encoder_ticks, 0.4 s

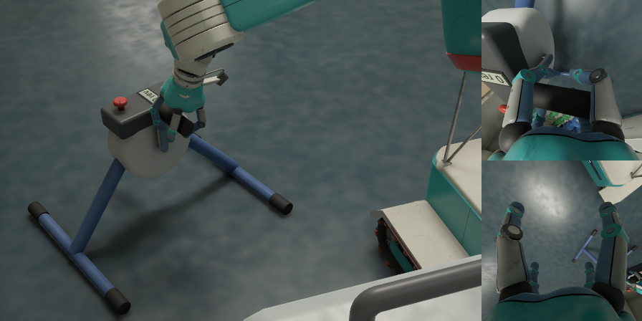R joints 94 24 -64 107 73 -102 9, 419 10 490, 0 0 -100, 0 100 0, 126, tips 0 -73 123, 72 0 123, 0 72 123, -72 0 123. L joints 2 77 -11 101 47 -56 95, 385 597 296, 17 26 -95, -36 -88 -30, 34, tips 0 24 123, 24 0 123, 0 -23 123, -24 0 123. Torso joints 31. Camera -700 753 1063, 76 -20 -62, -28 -96 -3
3123,2318,1323,3263,2884,885,2146,126,0,-73,123,72,0,123,0,72,123,-72,0,123,2075,2921,1917,3197,2587,1416,3126,34,0,24,123,24,0,123,0,-23,123,-24,0,123,31

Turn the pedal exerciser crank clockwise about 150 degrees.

3123,2318,1323,3263,2884,885,2146,126,0,-73,123,72,0,123,0,72,123,-72,0,123,2076,2921,1917,3197,2586,1416,3125,66,0,40,123,40,0,123,0,-40,123,-39,0,123,31
